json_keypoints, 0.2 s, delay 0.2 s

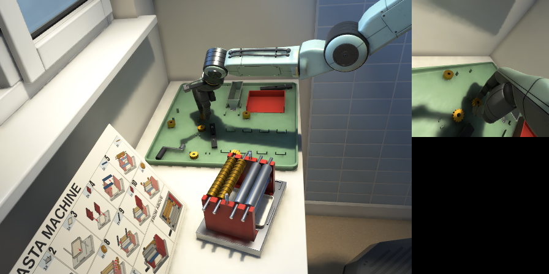R 718 373 42, 0 0 -100, 97 -24 0, 7, tips 20 38 148, 21 76 150, 8 52 81, -13 49 72. Base. Camera -211 913 720, 70 -40 -59, -56 -82 -11
{"arm": {"points": [717.7, 373.5, 161.6, 704.6, 376.6, 41.6, 730.8, 370.2, 41.6], "thumb": [19.7, 38.0, 148.5], "index": [21.2, 75.9, 150.0], "middle": [8.5, 52.2, 80.6], "ring": [-13.4, 49.1, 71.6]}, "base": [0.0, 0.0, 0.000]}

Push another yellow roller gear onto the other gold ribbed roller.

{"arm": {"points": [717.3, 372.9, 182.9, 707.4, 375.2, 62.9, 726.8, 370.4, 62.9], "thumb": [20.8, 53.9, 143.5], "index": [23.6, 59.8, 145.0], "middle": [8.5, 53.3, 76.3], "ring": [-13.4, 50.2, 68.4]}}
